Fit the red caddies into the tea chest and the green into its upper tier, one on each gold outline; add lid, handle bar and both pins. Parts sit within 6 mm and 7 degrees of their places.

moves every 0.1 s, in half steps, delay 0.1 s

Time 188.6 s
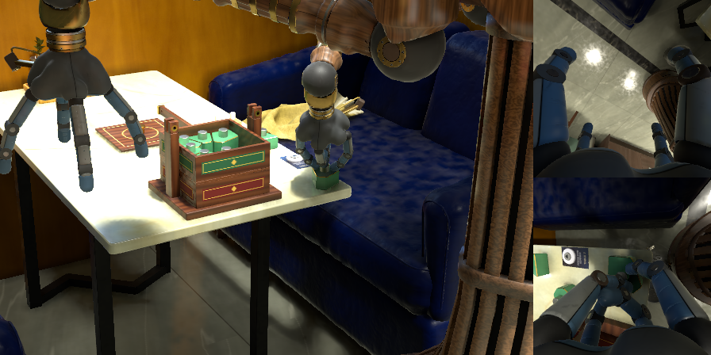C523 R539713769510590541479543412000t500513657i519500679m500475613r481500679e565604826 L425638586500600500464500593195t500610679i610500679m500390679r390500679e468579680

Ri486500492r514500492
Rt500501500
Rt500501501
Rt500500501i487500493
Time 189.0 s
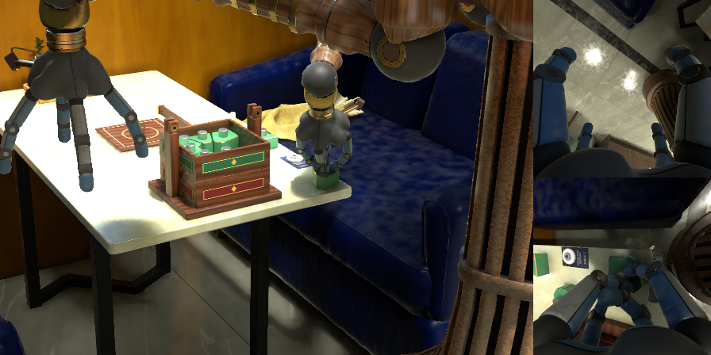C523 R539713769510590541479543412000t500513658i518500678m500475613r482500678e565604826 L425638586500600500464500593195t500610679i610500679m500390679r390500679e468579680

Rt500500501
Rt500500502r513499493
hold
hold
Rt500501498
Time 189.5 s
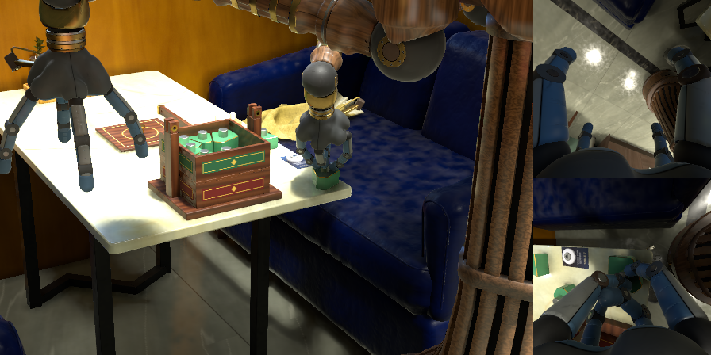C523 R539713769510590541479543412000t500511661i518500678m500476613r482500678e565604826 L425638586500600500464500593195t500610679i610500679m500390679r390500679e468579680

R501498498t500498500
R499492488499504502500t500496501
R495480473499512502500t500497500
R487454440500528500500t500499499e458508472
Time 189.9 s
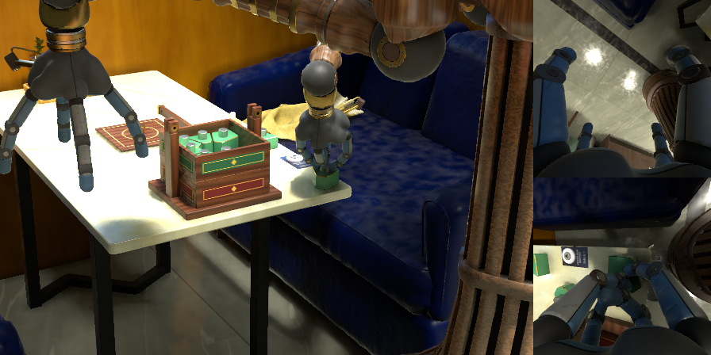C523 R538711766511591540475542413000t500509660i518500678m500475613r482500678e564604825 L425638586500600499464501593195t500610679i610500679m500390679r390500679e468579680

R477426406501544498500t500503496e430504452
R462404392501558498500t500506496e425498445
R450390395500566500500e432490444
R439388416500570500500t500503499e447478454
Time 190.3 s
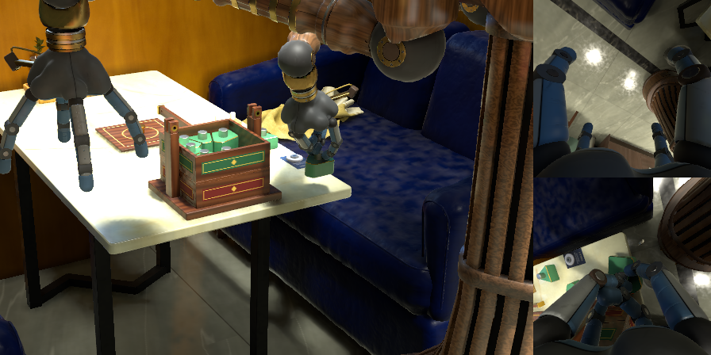C523 R532695747525591534446542427000t500512657i518500678m500475613r482500678e553604818 L425638586500600499464501593195t500610679i610500679m500390679r390500679e468579680

R429392440501572498500t500501500e462462468
R420412467499572497500t500501501e478434478
R411436491498572499500e489438486
R397462518499572502500e499480497
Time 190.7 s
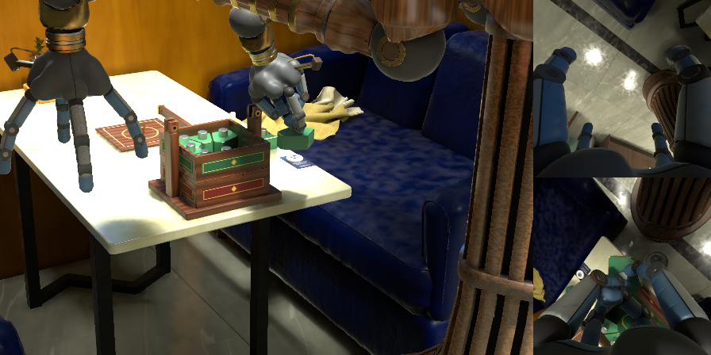C523 R513672735541590514414543472000t500512659i518500678m500475613r482500678e543591809 L425638586500600500464500593195t500610679i610500679m500390679r390500679e468579680

R391484540499570502500e503508504
R398502557497562501500e507512508
R411510563499552502500
R441516547501534503500
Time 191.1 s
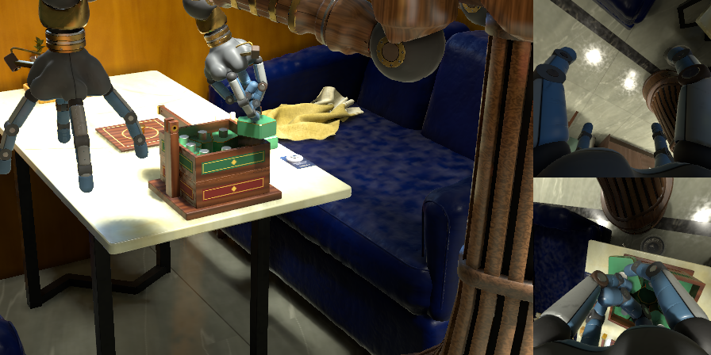C523 R492671743543590495410543510000t500512660i518500678m500476613r482500678e544592810 L425638586500600500464500593195t500610679i610500679m500390679r390500679e468579680

R471518526501516503500
R492512512
hold
R502500501
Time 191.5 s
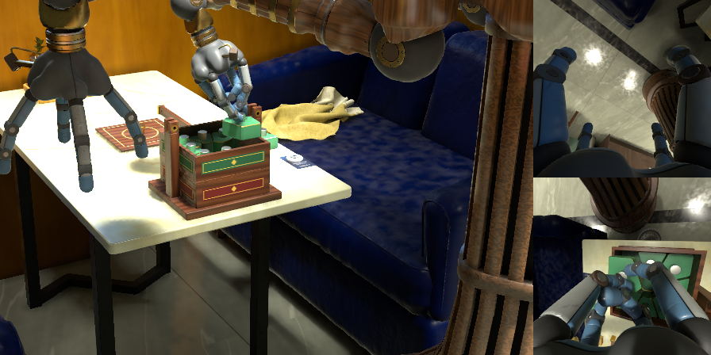C523 R486674748542590490412543521000t500512659i518500678m500476613r482500678e544595810 L425638586500600500464500593195t500610679i610500679m500390679r390500679e468579680

hold
hold
R502502501
R504508502
R504522502
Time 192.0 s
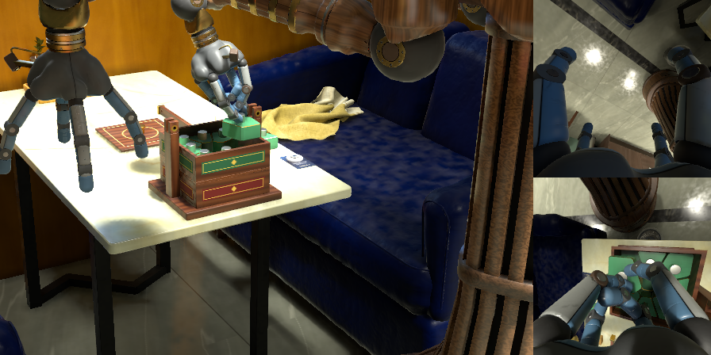C523 R486675748541591490412542521000t500513659i518500678m500475613r482500678e544596810 L425638586500600500464500593195t500610679i610500679m500390679r390500679e468579680

R504536500e494520495
R503546499e491526491
R503548499e491528491
R509542495
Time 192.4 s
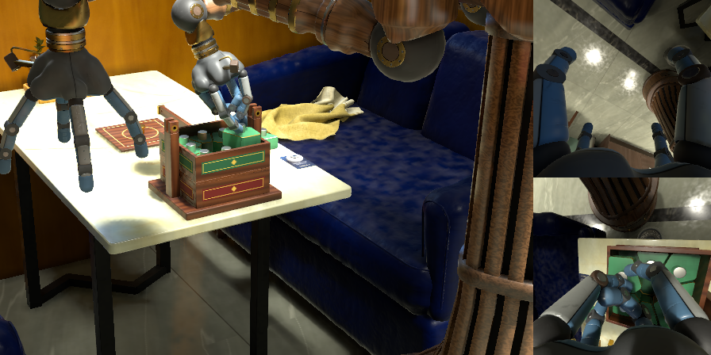C523 R486682748542590490412543521000t500512660i518500678m500475613r482500678e544599810 L425638586500600500464500593195t500610679i610500679m500390679r390500679e468579680

R513536491
R513526491
R511512492
R506504496
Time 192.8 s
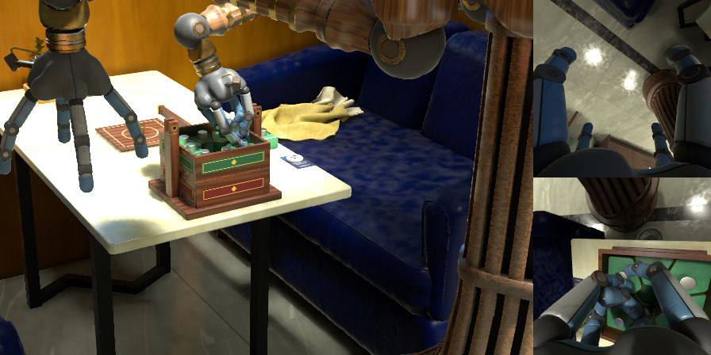C523 R488691747542590490412543521000t500512660i518500678m500476613r482500678e544604810 L425638586500600500464500593195t500610679i610500679m500390679r390500679e468578680

R503500499
hold
hold
Ri504500500r494500500
Ri506500500
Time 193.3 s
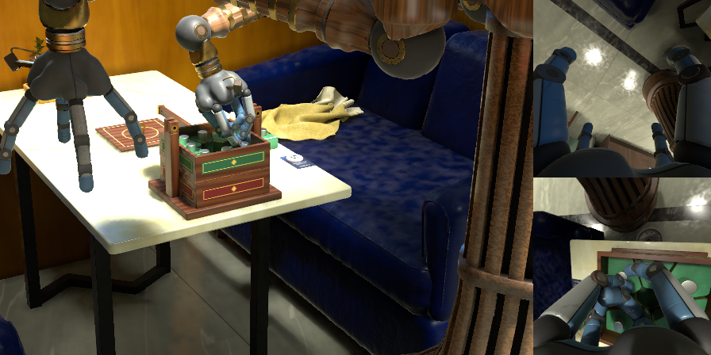C523 R488692746541591490412542521000t500512659i518500678m500475613r481500678e544605810 L425638586500600500464500593195t500610679i610500679m500390679r390500679e468578680

Ri507500500r493500500
Rt500501500i504500500r495500500
Rt500500501i500500501r498500501
Rt500500501i497500501r501500501
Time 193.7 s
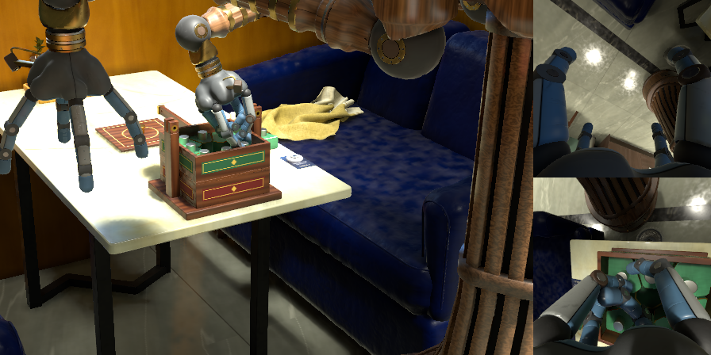C523 R488692746541591490412542521000t500512660i524500678m500475613r474500678e544604810 L425638586500600500464500593195t500610679i610500679m500390679r390500679e468578680

hold
R504500500t500502497i498500500
Rt500500499
Rt500498500
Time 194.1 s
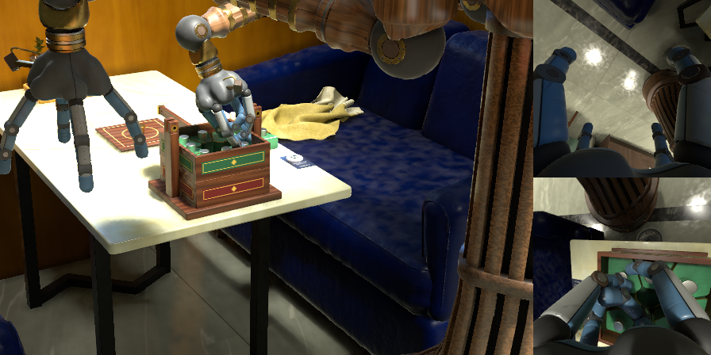C523 R488692746541591490412542521000t500511660i522500679m500476613r475500679e544604810 L425638586500600500464500593195t500610679i610500679m500390679r390500679e468578680

Rt500500499
Rt500501498
R502498501t500503496
R502492501t500504495
R502482501t500503498
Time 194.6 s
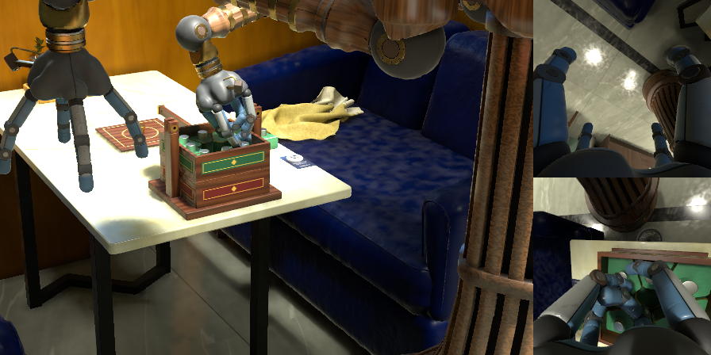C523 R488691746541591490412542521000t500512657i522500679m500475613r476500679e544604810 L425638586500600500464500593195t500610679i610500679m500390679r390500679e468578680

R501456507501496503500
R496430518500488504500t500501501i501500500
R487412540500474509500e506442505 Le501504503
R481404564502460514500t500501501e514430512
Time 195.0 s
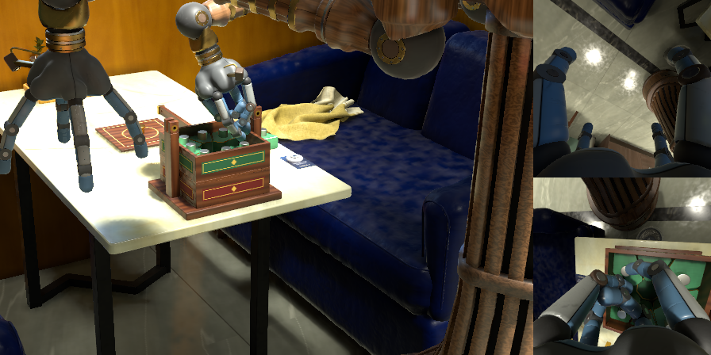C523 R487682748540591492410541517000t500513657i522500679m500475613r476500679e545600811 L425638586500600500464500593195t500610679i610500679m500390679r390500679e468578680

R479414583500448518500t500500501e526442520
R482436594498440521500t500500501e542460532
R489464599496436522500t500501500e558482544
R494486602494436521500t500503496e567496549
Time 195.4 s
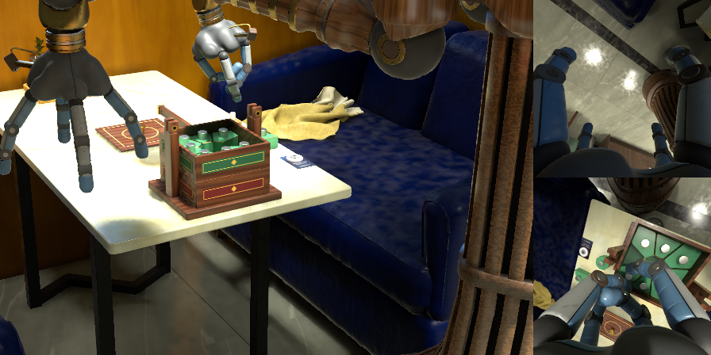C523 R482664766527596505406527481000t500511660i522500679m500475613r476500679e552586817 L425638586500600500464500593195t500610679i610500679m500390679r390500679e468578680

R503500602489438522500t500503496e577508552
R510510601488438521500t500503496e589524555
R516530599487438518500t500502497e591544552
R522552596483438516500e590556544
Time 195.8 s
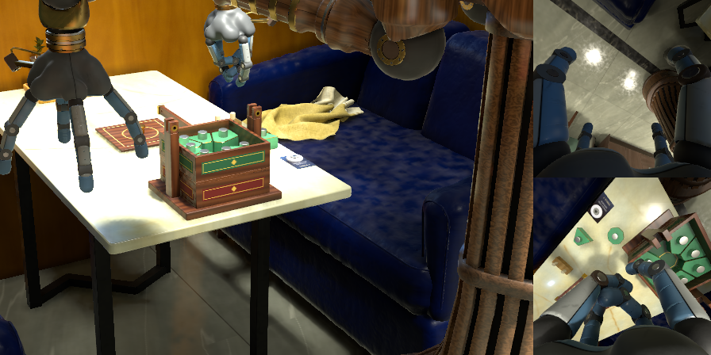C523 R481664789508600506423510436000t500512658i522500679m500475613r476500679e571587829 L425638586500600500464500593195t500610679i610500679m500390679r390500679e468578680

R526574591482442513500
R530586588483444512500
R534592584482446509500t500501500e564578516
R540592582481448506500e550574507
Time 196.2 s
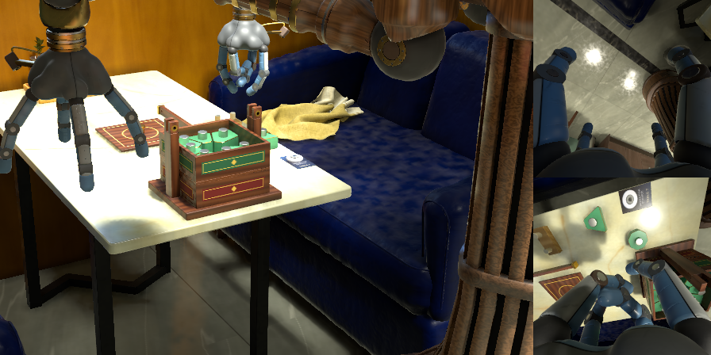C523 R487682812497600491465491407000t500513656i522500679m500475613r476500679e594606838 L425638586500600500464500593195t500610679i610500679m500390679r390500679e468578680

R541590579482448505500t500501501e531566500
R541584570485452504500e518558495
R538568559487460503500t500500501e505546494
R525542535493474501500t500500501
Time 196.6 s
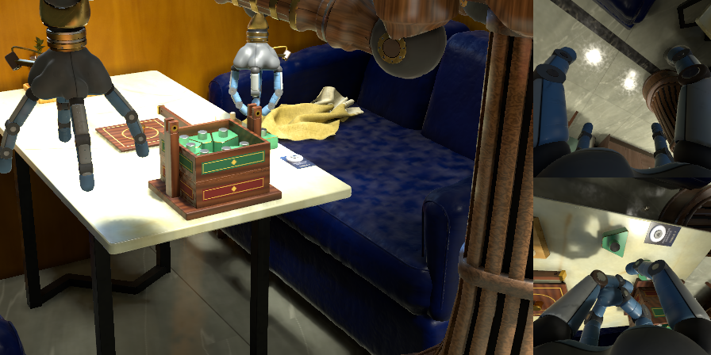C523 R495699827500598478499478402000t500513658i522500679m500475613r476500679e599617838 L425638586500600499464501593195t500610679i610500679m500390679r390500679e468578680

R513518515498488499500t500500502
R505502503t500501500
R501498498t500503496
Rt500503496
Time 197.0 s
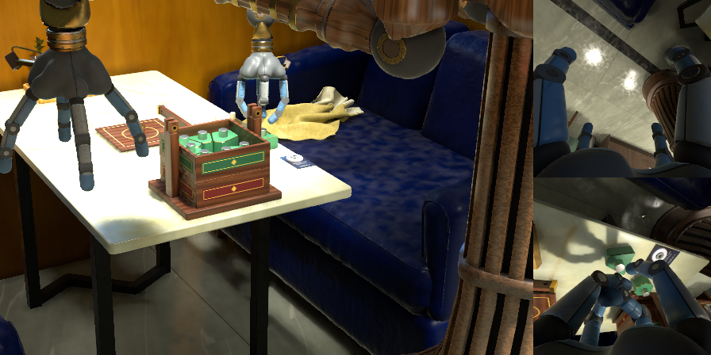C523 R499706832503596474511473404000t500511661i522500679m500476613r476500679e600621837 L425638586500600499464501593195t500610679i610500679m500390679r390500679e468578680

Rt500503496
Rt500502497
hold
R500496496
hold
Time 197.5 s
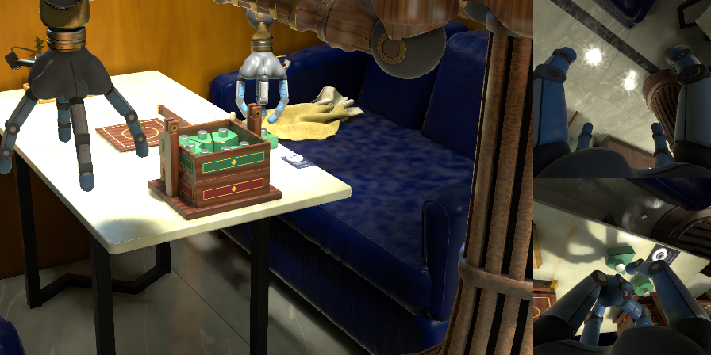C523 R499706832503597474511474404000t500513656i522500679m500475613r476500679e599620837 L425638586500600499464501593195t500610679i610500679m500390679r390500679e468578680

hold
R501504498t500501500
R501512498
R501524498t500501501
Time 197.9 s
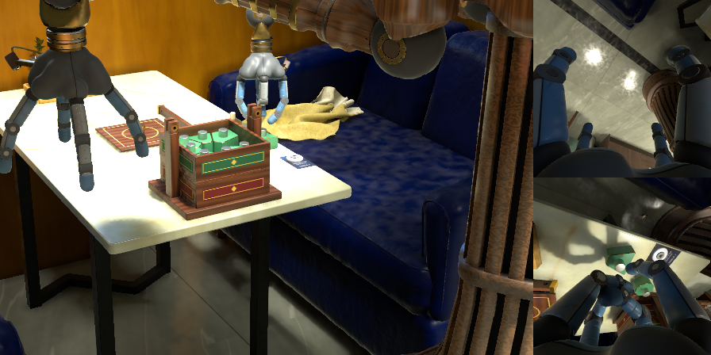C523 R499707832503597474511474404000t500513657i522500679m500475613r476500679e599621837 L425638586500600499464501593195t500610679i610500679m500390679r390500679e468578680

R501530498t500500501
R503526499t500500501
R504516497t500500502
R502506496t500501500
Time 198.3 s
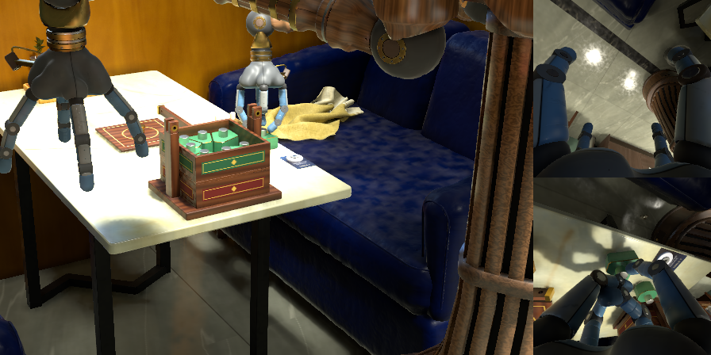C523 R499713832503597474511474404000t500511660i522500679m500475613r476500679e599625836 L425638586500600499464501593195t500610679i610500679m500390679r390500679e468578680

Rt500503496
Rt500503496
Rt500503496
R501498498499500502500t500502497i493500500r507500500
Ri490500496r509500497
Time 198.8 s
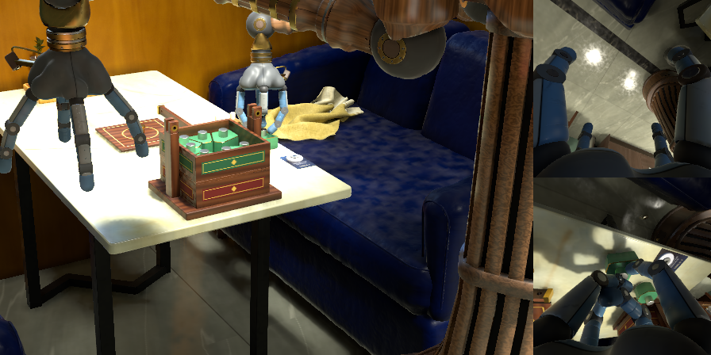C523 R499713832503597474511474404000t500512658i522500679m500476613r476500679e599625836 L425638586500600499464501593195t500610679i610500679m500390679r390500679e468578680

Ri488500495r510500496
Ri486500492r512500494
Ri486500492r513500493
Rt500501500
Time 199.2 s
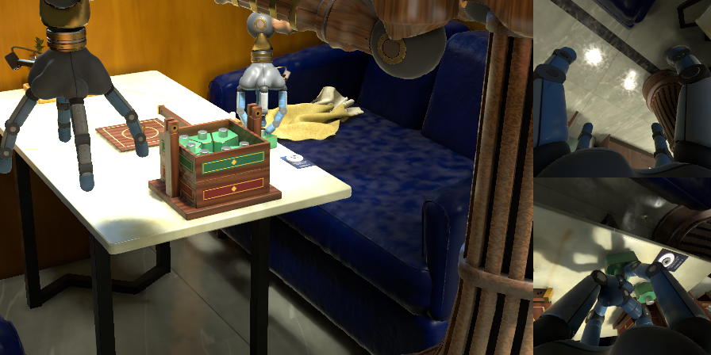C523 R499713832502596474511474404000t500513656i517500678m500475613r480500678e599625836 L425638586500600499464501593195t500610679i610500679m500390679r390500679e468578680

Rt500501501
hold
Rt500500501
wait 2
R494490495500496500500
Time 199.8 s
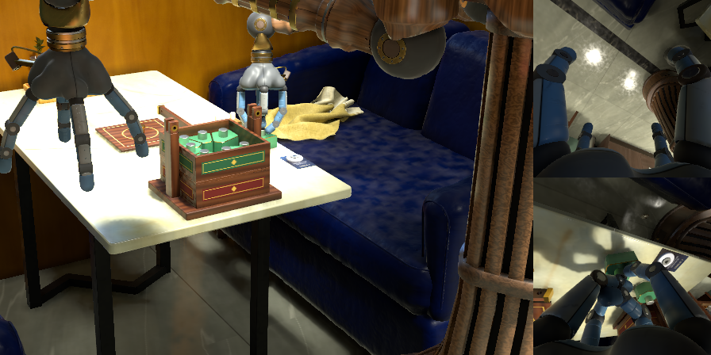C523 R499713832502596474511474404000t500512659i517500678m500475613r480500678e599625836 L425638586500600499464501593195t500610679i610500679m500390679r390500679e468578680

R478478487500490500500e462484495
R446454469502476501500e428466489
R419426451502462501500
R404404432501452498500
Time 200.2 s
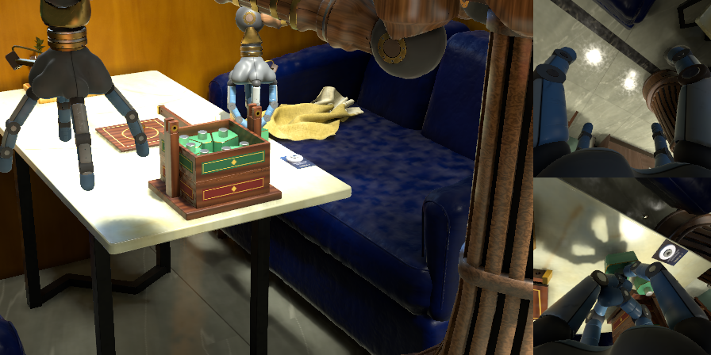C523 R490706827506597475524474406000t500511660i517500678m500475613r480500678e592621835 L425638586500600499464501593195t500610679i610500679m500390679r390500679e468578680

R404392419501444498500e370442451
R419386411500440500500e383438449
R438390409500440500500e405440448
R459410406500440500500e419452451
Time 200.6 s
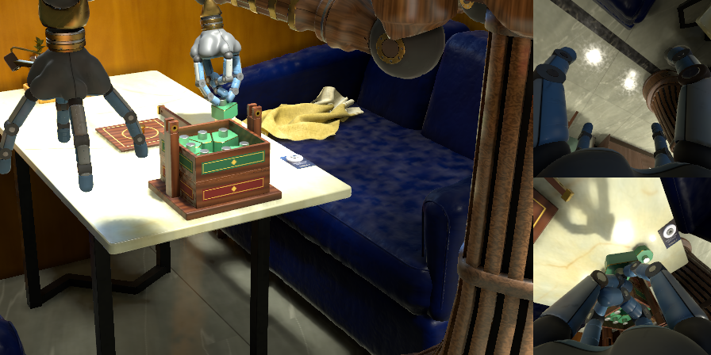C523 R469680807518597481566474429000t500512659i517500678m500475613r480500678e562605824 L425638586500600499464501593195t500610679i610500679m500390679r390500679e468578680

R478432400500440500500e435462456
R498462396500440500500e452478465
R517484394500440500500e469492473
R536494391498442499500e479498483
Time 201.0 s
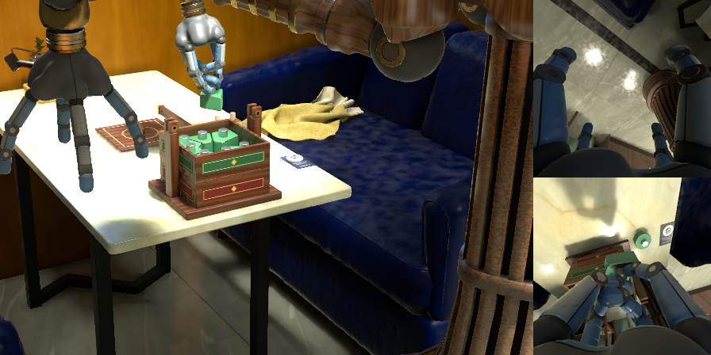C523 R468670784524597492591474467000t500512659i517500678m500475613r480500678e552599817 L425638586500600500464501593195t500610679i610500679m500390679r390500679e468578680

R555500389498444499500e486502488 Le499506502
R564506398498448499500e494508495
R562506415498458499500e494508495 Le499506502
R547516445498474499500e494518495
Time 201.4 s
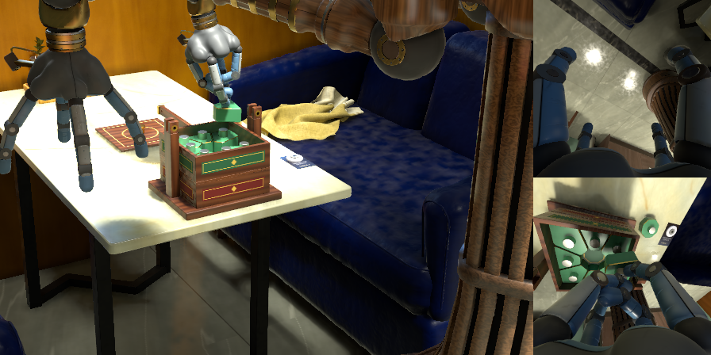C523 R478671764525597501597475502000t500511660i517500678m500475613r480500678e551598816 L425638586500600500464500593195t500610679i610500679m500390679r390500679e468579680

R525518472498486499500e496518496
R512514490e494514495
Re498502499
R504498502498502499500 Le500500500
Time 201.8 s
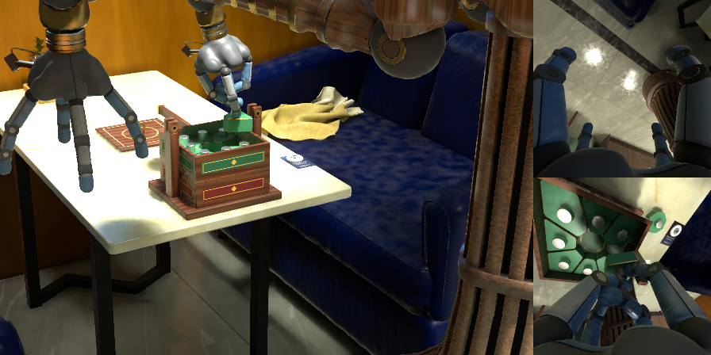C523 R483674758526597503596474511000t500512659i517500678m500475613r480500678e550600816 L425638586500600500464501593195t500610679i610500679m500390679r390500679e467579680

Re500504500
Le501496503
hold
hold
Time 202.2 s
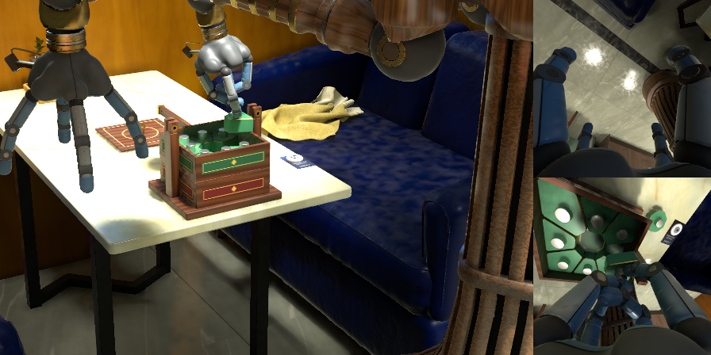C523 R483674758526597502596474511000t500512659i517500678m500475613r480500678e551600816 L425638586500600500464500593195t500610679i610500679m500390679r390500679e468579680

hold
hold
hold
R504498502
hold
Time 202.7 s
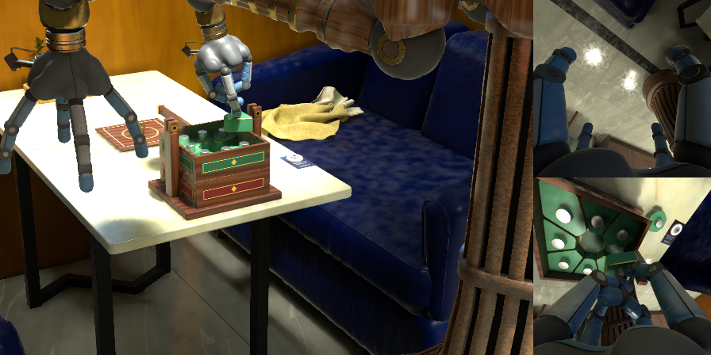C523 R483674758526597502596474511000t500512659i517500678m500475613r480500678e551599816 L425638586500600500464500593195t500610679i610500679m500390679r390500679e468578680

hold
R502498501
hold
R504500502498502499500
R504504502497506496500
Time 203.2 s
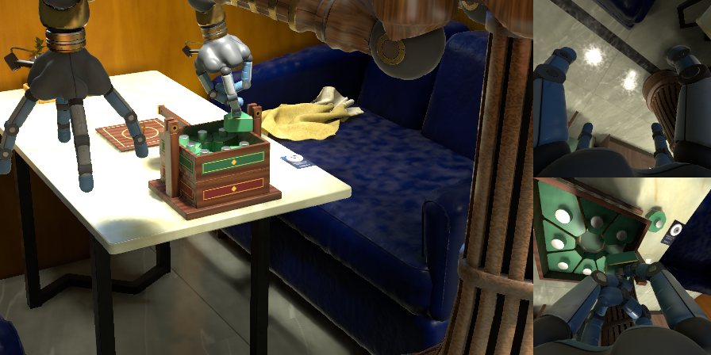C523 R483674759526597502596474511000t500511659i517500678m500475613r480500678e551600816 L425638586500600500464500593195t500610679i610500679m500390679r390500679e468578680

R503514504497506496500
R501530503
R502542501
R503548499
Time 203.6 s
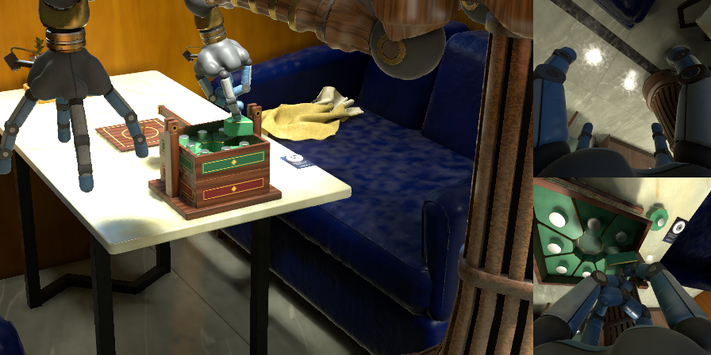C523 R483679759528596500596472508000t500512659i517500678m500475613r480500678e551604816 L425638586500600500464500593195t500610679i610500679m500390679r390500679e468578680

R504546500
R504542502
R504532502
R504520502
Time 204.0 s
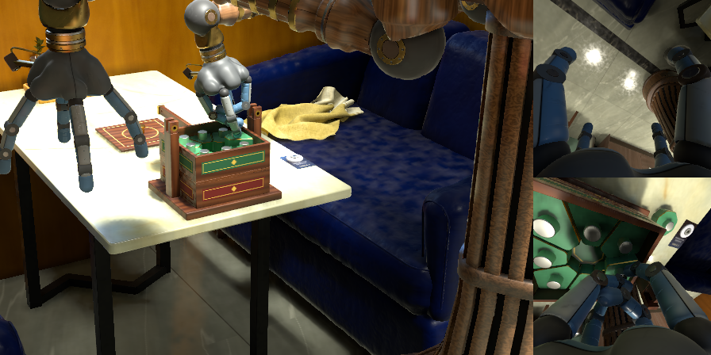C523 R483688759528596500596472508000t500512659i517500678m500475613r480500678e551609816 L425638586500600500464500593195t500610679i610500679m500390679r390500679e468578680

R504510502
hold
R503498499
hold
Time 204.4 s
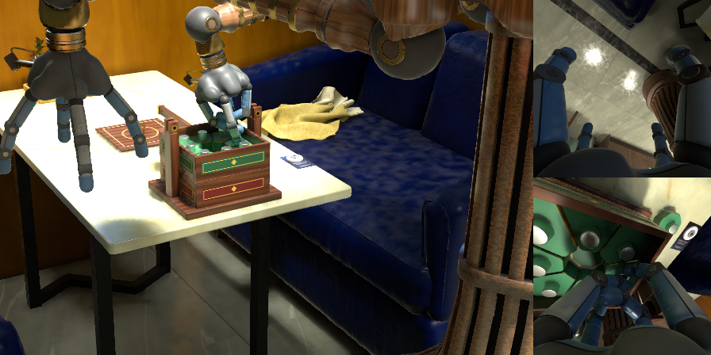C523 R484692759528596500596472508000t500511659i517500678m500475613r480500678e551611816 L425638586500600500464500593195t500610679i610500679m500390679r390500679e468578680

hold
Rt500503496i506500500r494500500
hold
Ri507500500r493500500
Rr493500500
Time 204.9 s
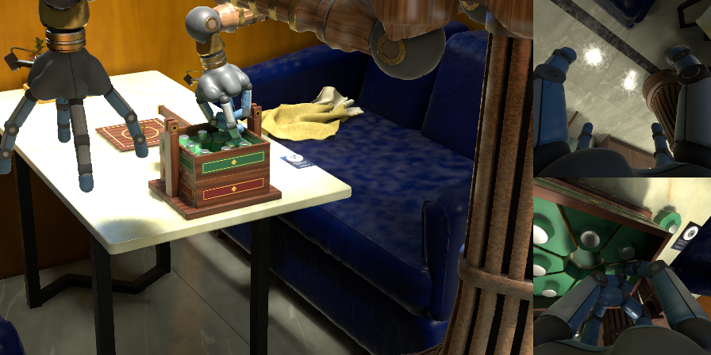C523 R484692759528596500596472508000t500513657i522500677m500475613r475500678e551611816 L425638586500600500464500593195t500610679i610500679m500390679r390500679e468578680

Ri501500501r497500500
Rt500501500i499500502r499500501
Ri495501500r501500501
Ri497501500
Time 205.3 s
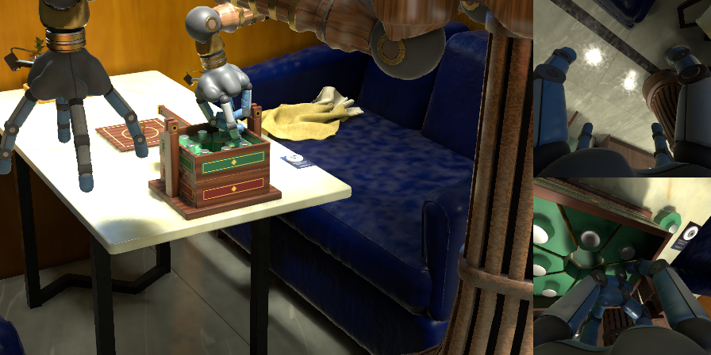C523 R484692759528596500596472508000t500513657i523500679m500475613r472500679e551611816 L425638586500600500464500593195t500610679i610500679m500390679r390500679e468578680

Rt500501500
Rt500500501i501500501
Rt500500502i502500501
Rt500500502
Rt500501500i502499500
R502490501t500503496i503499500
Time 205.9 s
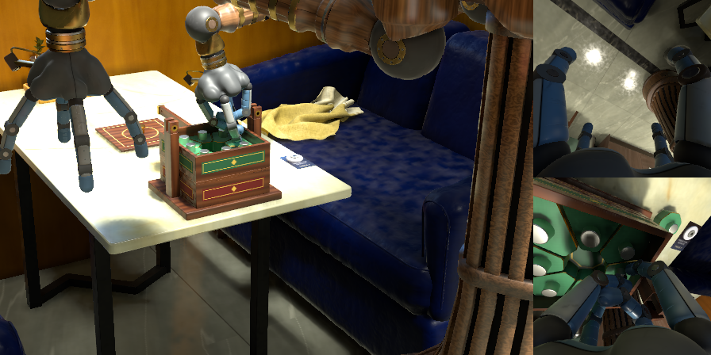C523 R484692759528596500596472508000t500511661i521500679m500476613r472500679e551611816 L425638586500600500464500593195t500610679i610500679m500390679r390500679e468578680

R500478504t500503496e496488498
R491458518500504504500t500503496i501500500e504474506
R483444539499510506500t500502497i499500500e510470512
R477452569499518511500e530474526
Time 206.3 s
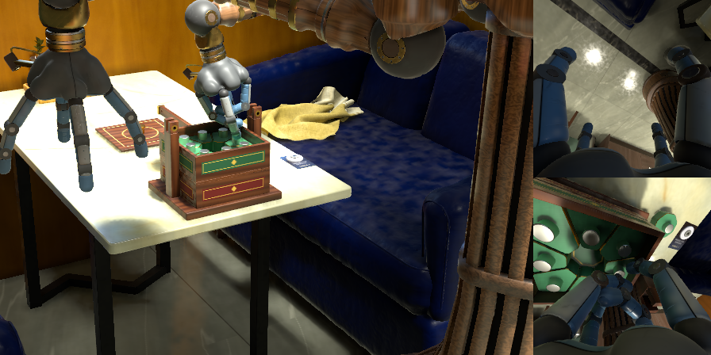C523 R482685762526597499596474506000t500513658i524500679m500476613r472500679e553606818 L425638586500600500464500593195t500610679i610500679m500390679r390500679e468578680

R479468592501524516500
R503486597504528520500
R528498592505530522500e591504554
R559518578505528521500t500501500e607512555 Le499506502
